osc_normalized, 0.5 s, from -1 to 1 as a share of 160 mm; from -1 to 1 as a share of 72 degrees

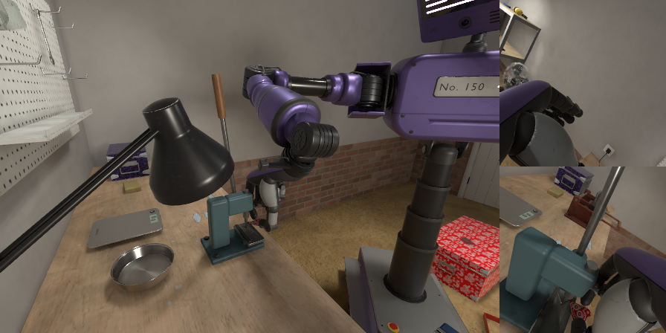R 602 -694 58, 7 -9 -99, -72 -70 1, 15, tips 29 54 195, 30 111 197, 11 79 110, -18 75 98, -39 73 89. L 726 3 659, 24 -90 -35, -97 -23 -8, 168, tips 26 18 216, 37 -182 218, 7 -183 219, -22 -184 213, -49 -181 180. Camera 1214 -529 459, -90 -29 -32, -30 95 -1

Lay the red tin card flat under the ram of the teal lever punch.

[0.091, -0.108, -0.071, 0.000, 0.000, 0.000, 1.00, 0.000, 0.000, 0.000, -0.004, -0.008, -0.002, 0.000, 0.000, 0.000, 0.000, 0.000, 0.000, 0.000, 0.000, 0.000, 0.000, 0.000, 0.000, 0.000, 0.000, 0.000, -1.00, 0.000, 0.000, 0.000, 0.000, 0.000, 0.000, 0.000, 0.000, 0.000, 0.000, 0.000, 0.000, 0.000, 0.000, 0.000]
